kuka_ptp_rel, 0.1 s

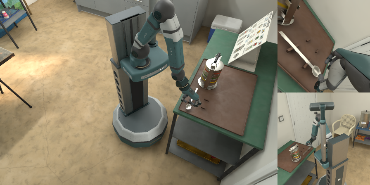R joints -16 20 144 -23 -16, 441 114 847, 8 -15 -99, 88 48 0, 26, tips 16 18 106, 16 76 107, 6 44 74. Torso joints 599. Base. Camera 844 -477 1841, -53 30 -79, 54 84 -4

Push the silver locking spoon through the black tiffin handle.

PTP_REL {A1 -0.02, A2 1.39, A3 -0.21, A4 -1.15, A5 0.01}
GRIP(26.3)
